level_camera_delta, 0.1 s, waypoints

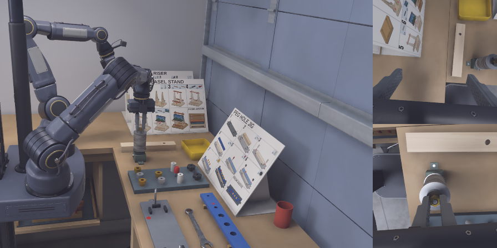R -156 587 1546, 0 100 1, 94 0 34, 16. L -281 433 1737, 41 91 11, 28 0 -96, 110. Base. Camera 747, 3 34 94, 100 -7 0

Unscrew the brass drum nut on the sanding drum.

R500501500500467500484 L500500501500500501500 B500501500
